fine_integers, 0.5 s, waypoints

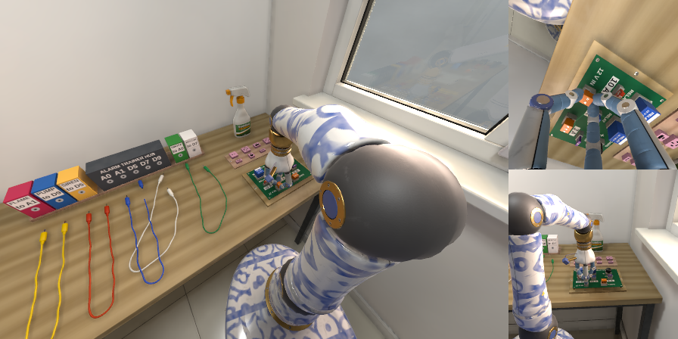R 370 -58 918, -1 -3 -100, 95 33 -2, 8, tips 0 -24 146, 5 3 145, -5 3 145. Camera 17 129 1398, 66 -19 -73, -27 -96 0
37004,-5803,91824,18149,25461,-474,828,0,-2399,14556,528,345,14541,-523,321,14517

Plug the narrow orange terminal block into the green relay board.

37005,-5820,90185,18155,25464,-460,1852,0,-40,13383,-2281,-1351,12035,2152,-1270,12139
